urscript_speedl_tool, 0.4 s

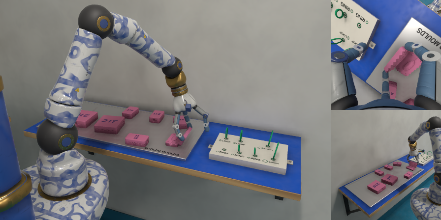R 102 522 1010, 31 94 -13, -88 34 33, 95, tips 0 -55 147, 48 27 147, -49 27 147. Base. Camera 584, 0 40 92, 100 0 0

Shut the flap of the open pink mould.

speedl(in_tool([-0.001, 0.058, -0.033, 0.00, 0.00, 0.00]), a=5)
rq_move(112)
set_thumb([0.000, 0.000, 0.000])
set_index([0.000, 0.000, 0.000])
set_middle([0.000, 0.000, 0.000])
set_base([0.000, 0.000, 0.000])
